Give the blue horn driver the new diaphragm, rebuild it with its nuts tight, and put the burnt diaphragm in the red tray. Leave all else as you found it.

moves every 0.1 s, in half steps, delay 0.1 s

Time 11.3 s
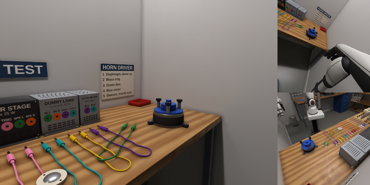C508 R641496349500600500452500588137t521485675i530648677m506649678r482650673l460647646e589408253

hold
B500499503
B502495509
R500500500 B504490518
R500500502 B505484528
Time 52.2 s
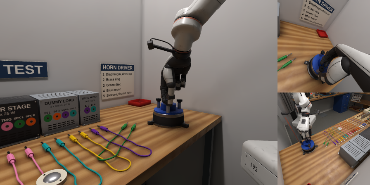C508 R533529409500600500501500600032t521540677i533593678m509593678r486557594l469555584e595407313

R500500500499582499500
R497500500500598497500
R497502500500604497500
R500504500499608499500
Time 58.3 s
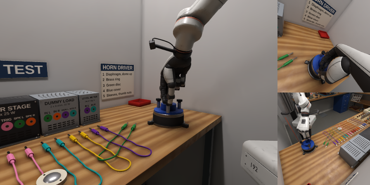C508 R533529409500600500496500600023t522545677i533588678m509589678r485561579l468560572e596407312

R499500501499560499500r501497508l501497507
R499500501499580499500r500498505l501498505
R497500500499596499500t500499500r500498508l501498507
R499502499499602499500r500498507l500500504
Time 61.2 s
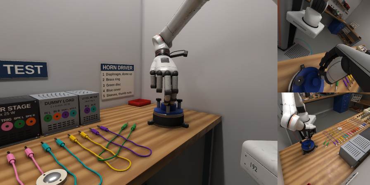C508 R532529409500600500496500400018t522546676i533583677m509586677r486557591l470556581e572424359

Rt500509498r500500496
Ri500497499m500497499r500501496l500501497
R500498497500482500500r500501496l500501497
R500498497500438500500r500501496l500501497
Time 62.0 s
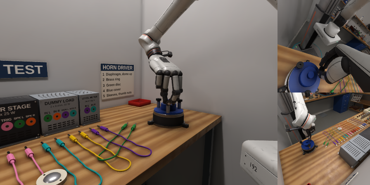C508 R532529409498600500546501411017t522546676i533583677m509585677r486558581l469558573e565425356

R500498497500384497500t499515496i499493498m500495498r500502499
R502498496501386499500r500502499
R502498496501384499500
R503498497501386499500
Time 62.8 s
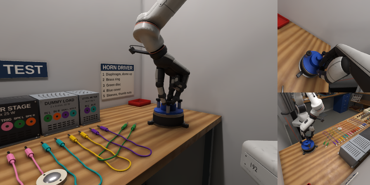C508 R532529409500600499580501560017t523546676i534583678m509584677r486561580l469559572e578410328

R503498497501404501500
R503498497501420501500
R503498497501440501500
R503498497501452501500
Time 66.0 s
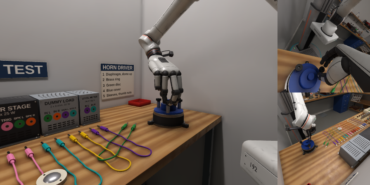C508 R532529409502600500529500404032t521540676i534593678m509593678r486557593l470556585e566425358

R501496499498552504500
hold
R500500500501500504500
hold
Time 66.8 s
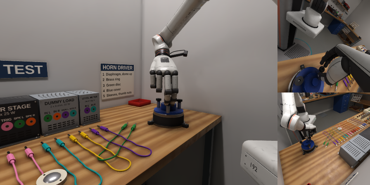C508 R532529409500600500496500400028t521542676i534591678m509590678r486557593l470556585e572424359

Rt500503500i500495500m500495500
Ri500499499m500498499
R500500497500492500500t501506498i499496499m500496498r500500497l501500498
R499500499500450500500t501509497r500500496l501501496
R499498499500406500500r500500496
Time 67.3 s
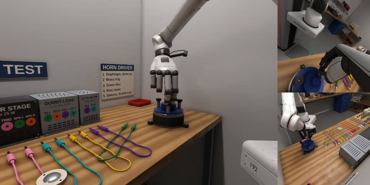C508 R533529410500600500498500400019t521546676i534585678m509587678r486557593l470556584e571424359

R497498497501388499500t500510497i500497499m499495498r500500496l501501496
R497498497501384499500t500511497i500496499r500500496l501501497
R499498496500382497500t500512496i499495498m500494497r500501496l500501497
R499498496500380497500r500501496l500500497
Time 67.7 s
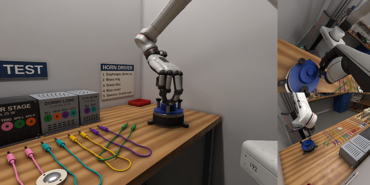C508 R532529410498600500569501427017t522547676i534584678m509586678r486557587l470557579e564424355

R500496494501382499500t499513496i499495498m500494498r499501496l500500497
R500494494501382499500t499513497r499501496l500501497
R502494496501384499500
R502496496501382499500i499495499r500502498l500501498
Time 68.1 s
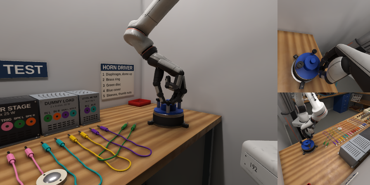C508 R532529410499600499600501508017t522547676i534584677m509586678r486558582l470558575e566417340

R503496494503384500500
R503494494503392500500r500502498l500501498
R503492494501432501500
R504492496501474501500
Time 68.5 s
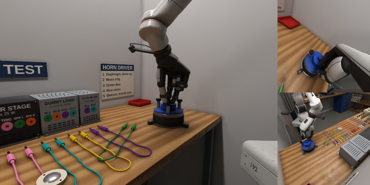C508 R532529409500600499559500581017t521548676i534584678m509587678r486560580l469559573e583409324

R500492500
R500490500
R500488500
R501488499
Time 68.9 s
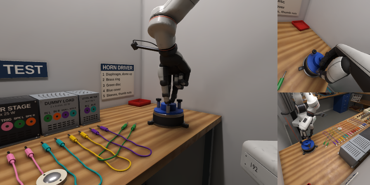C508 R532527409500600500549500587016t521548676i534584678m509587678r486561579l469560572e587408321

hold
hold
hold
R500498500
hold
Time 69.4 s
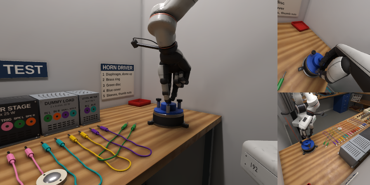C508 R532525409500600500550500587016t521548676i534584678m509587678r486561579l469560572e587408320

R497486497500504500500t501510497i499496499
R492474494500508500500
R475472482500518500500t500509498m500494498
R460480469499528499500t500508498i499497499
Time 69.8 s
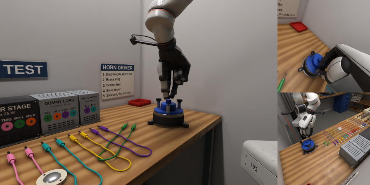C508 R531523408500600500552500585017t521548676i534584678m509587678r486561579l469560572e587408320

R449492460499538499500m500495498
R449500458499544499500
R450508456500550500500
R454514458500550500500
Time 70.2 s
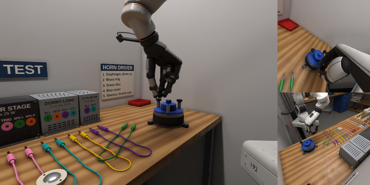C508 R520520399500600501576499565017t521547676i533584678m509587678r486561579l469560572e578410324

R459522459497552500500
R464530462497552500500
R470540465499552501500
R474546467499550501500
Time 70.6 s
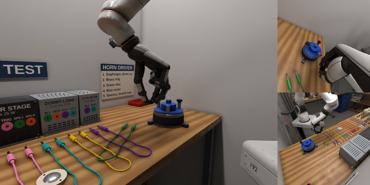C508 R512524392501600501594499535017t521547676i533584678m509587678r486561579l469560572e564415331

R481554474499550501500
R486560480499548501500
R492564486497546503500
R495566491497540503500
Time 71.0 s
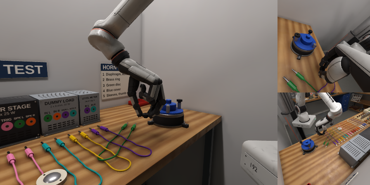C508 R507538386501600501600499494017t521547676i533584678m509587678r486561579l469560572e552422337

R499560496499528501500
R500554497499518501500
R501540499500508503500
R503528500500502503500
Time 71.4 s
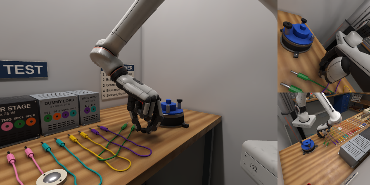C508 R506549385501600500597499475017t521547676i533584678m509587678r486561579l469560572e546429343

R504514499
hold
hold
hold
R500498500t500504499i500499500m500497499
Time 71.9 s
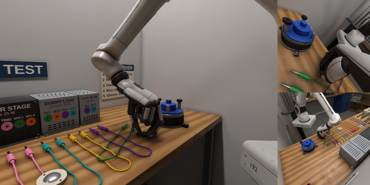C508 R506553385500600500597500474017t521547676i533584678m509587678r486561579l469560572e545430344

R500496500t500501500i500499500m500499500
Rt500499500i500501500m500501500
R503496500t500499500i500502500m500502500
R503494500t500498500i500503500m500502500
R501490499t500497500i500503500m500503500
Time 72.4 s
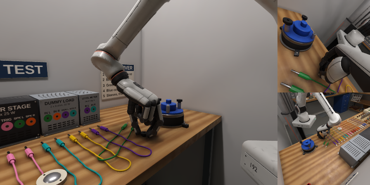C508 R506553385500600500597500474020t521545676i534585678m509588678r486561579l469560572e545430344

R501474499500502500500t500495500i500506500m500505500r500499502l500499502
R503454500500506500500t501496500m500503500r500497509l501497507
R507432507500520500500i500504500r500499507l501498505
R509416516500534500500r500499504l501498507
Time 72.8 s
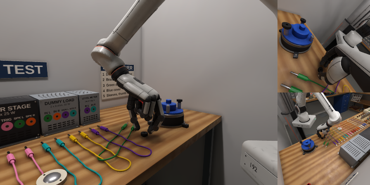C508 R506547385500600500596500473030t521541677i534591678m509593678r486559583l469558575e547428343

R519418529500544500500r500500503l501499506
R527426540500550500500
R537442551499554499500r500500503
R541454555499556499500r500500503l500499502
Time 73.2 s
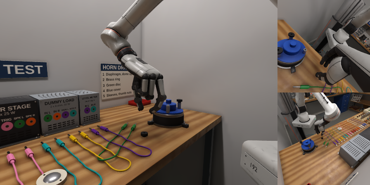C508 R509532389499600500586501449032t521540676i534593678m509593678r486558588l470556582e554425346

R548466559499558499500
R552474558500558500500r500500503
R555484558501560499500r500499502l501500500
R555488555501558499500
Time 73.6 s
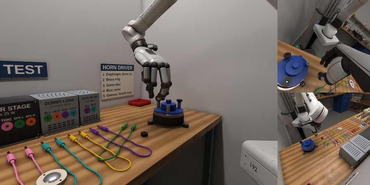C508 R520522403500600500552500415032t521540677i534593678m509593678r486558592l469555585e561425354

R561492555500558500500
R565494554501556501500
R569500553501552501500
R568502549501546501500
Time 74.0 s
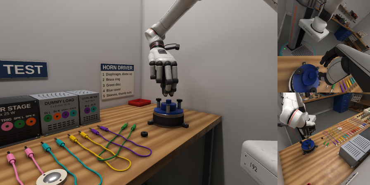C508 R533520416500600499510499400032t521540677i534593678m509593678r486557594l470555585e570426362

R561506541501538499500
R553512533501530499500
R536526521503518500500
R520536509503508500500
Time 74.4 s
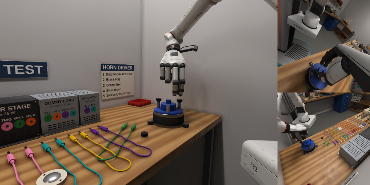C508 R546522426500600499479499402032t521540677i534593678m509593678r486557594l470555585e578427366

R507536502
R501528499
R500514497
hold
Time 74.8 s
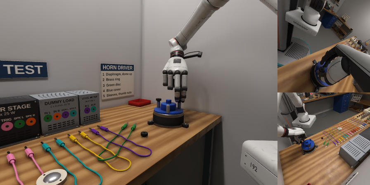C508 R549529427500600500475500403032t521540677i534593678m509593678r486557594l470555585e579429369

hold
R499498499500502500500
hold
Rt500505500i500495500m500494500
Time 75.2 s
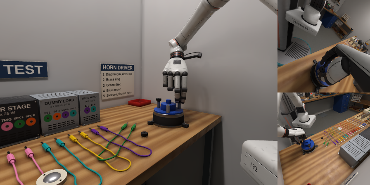C508 R549530427500600500476500403032t521540677i534593678m509593678r486557594l470555585e579429369

R500496500
Ri500495500m500494499
R501498499500498500500t500504500i500495500m500495500
Rt500499500i500498500m500499500
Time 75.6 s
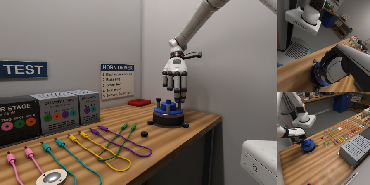C508 R549530427500600500475500403023t522544677i534588678m509588678r486557594l470555585e579429369

Rt501508498i499497499m500496498r500500498l500501498
R500500497501476501500t501516495i499495497m500493496r500500496l501500496
R500500497501432501500t502521494i499492497m499490496r500500496l501501496
R499498499500400500500t501517495i499494498m499492497r500500496l501501496
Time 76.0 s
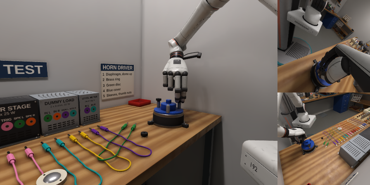C508 R549530427500600500478500403019t522546676i533585678m509586678r486557592l470556583e578429369

R499498499500390497500t501519494i499494498m499491496r500500496l501501496
R500498497500386497500t501521493i498492498m500491496r499500496
R500498497500384497500t501522492i499491497m500490495r499501496l500501497
R500498497500386497500r500501496l500501497
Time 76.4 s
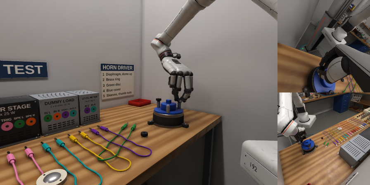C508 R548530428498600500559501419016t523547676i533584677m508585677r486557586l471557578e569429365

R500498497502384496500t500521493r500501496l500501497
R500496497502384496500
R503496497501384499500i498493498m500490496r499502498l500501498
R503496497501388499500
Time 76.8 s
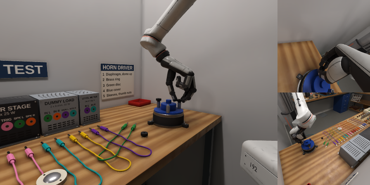C508 R548530427499600499600501493016t522547676i534583677m508585677r486558582l470558574e569420350

R503496497501390499500
R503496497501390501500r500502498l500501499
R503498497501400501500
R503498497501406501500
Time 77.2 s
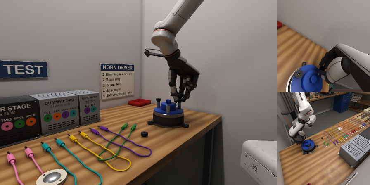C508 R548530427500600499571501570016t522547676i533583677m509584677r486560580l469559573e581411332

R501498499501422501500
R501496499503440503500
R501498499503450503500
R501498499501452501500
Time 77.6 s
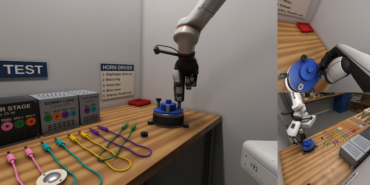C508 R548530427501600499524501597016t522547676i533584677m509585677r486561579l469560572e591408321

R503498500501458501500
R503498500501478501500
hold
R501498501
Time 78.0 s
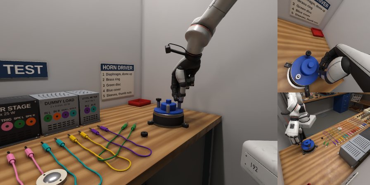C508 R548530427501600500491500600016t522547676i533584677m509585677r486561579l469560572e593407318

hold
Rt500513496i499495498m500494497
R501498501501498501500t500502500i500499500m500499500
R500498500500506500500t500499500i500501500m500501500
R500498500500526500500t500499500i500502500m500502500
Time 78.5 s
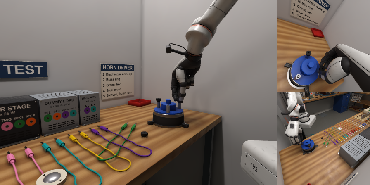C508 R548530427500600500491500600017t522546676i534584677m509585677r486561579l469560572e593407318

R500498500500542500500t500499500i500502500m500502500
R500498500500548500500t500498500i500503500m500502500
R500498500500550500500t500495500i500505500m500505500r500498503l501498503
R500500500501562499500i500505500m500505500r500498505l500499505
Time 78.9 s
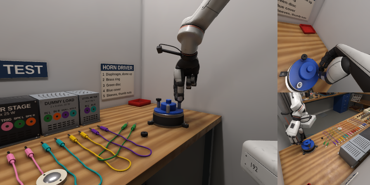C508 R549529427500600500522500597024t522543676i534588677m509588678r486561579l469560572e591408320

R500500500500582497500t500498500i500504500r500496507l500498505
R499502499499592499500r500498508l502496505
R499502499499602499500m500501500l502497505
R500502500499608499500r500501505l501498504
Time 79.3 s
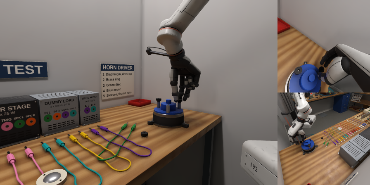C508 R549529427499600501575500566031t522540676i534592677m509593678r486557588l470555579e583410330

R499502499496612498500r500500503
R500504497496614498500r500500503l500500502
R500504497497614500500l500501502
R501502499499612501500
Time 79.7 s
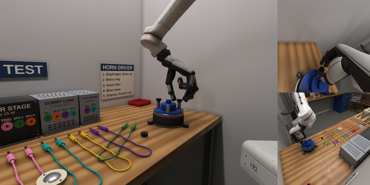C508 R549529427500600501599500486032t522540676i534593677m509593678r486557593l470555583e569419349

R501502499499614501500l500501501
R501502499497616503500
R501502499497616503500
R501500499500612503500
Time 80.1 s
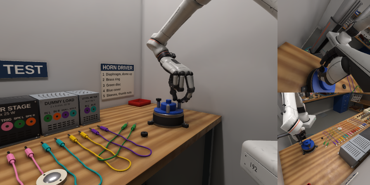C508 R549530427501600501554500416032t522540676i534593677m509593678r486557593l469556584e568429364

R500498497500612503500
R500496497501604504500
R501496499500564506500
hold
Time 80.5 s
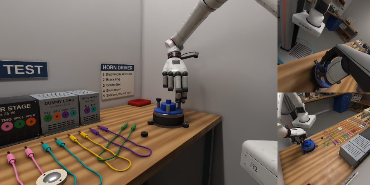C508 R549530427502600500479500402032t522540676i534593677m509593678r486557593l469556584e577430369

hold
hold
Rt499502500m500498500
Rt499508500i500494500m500492500
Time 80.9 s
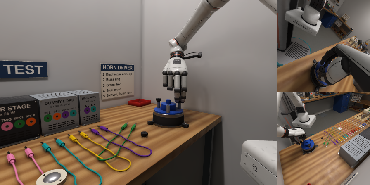C508 R549530427500600500475500403032t522540676i534593677m509593678r486557593l469556584e579429369

Rt500504500i500491500m500490500
Rt500504500i500495500m500495500
Rt500499500i500496500m501500500
Rt500503499i500501500m500498499l501500500
Rt501509497i499498499m500495498r500500497l501500498
Rt501513496i499496498m499493497r500500496l501501496
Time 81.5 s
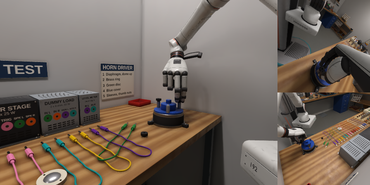C508 R549530427499600500475500403020t521544677i534585678m509586678r486557593l469556584e579429369

Rt501512497i499496499r500500496
Rt501508498i500498499m500495498r500500496l501501496
Rr500500496l501501497
Rr500501496l500501497
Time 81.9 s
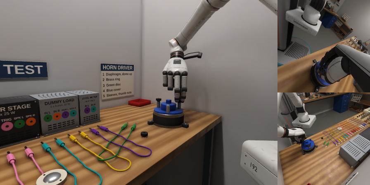C508 R549530427499600500476500403017t521546676i533585677m509585678r486557589l470557580e579429369

R500498497500494500500r500501496l500500497
R500498497500454500500r499501496l500501497
R500500497500412500500
R500500497501392499500t500510498i499497500m499495498r499501497l500501497
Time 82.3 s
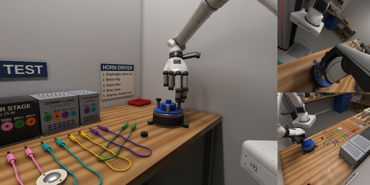C508 R549530427499600500490500400018t522546676i534585677m509585678r486558583l470558575e577430369

R500498497500384497500t499512497i499496500m499494498
R500498497500386497500t499513496i499495499r500502498l500501498
R499500499500386497500
R501498499500386497500t499514496i499495498m500493497r500502499
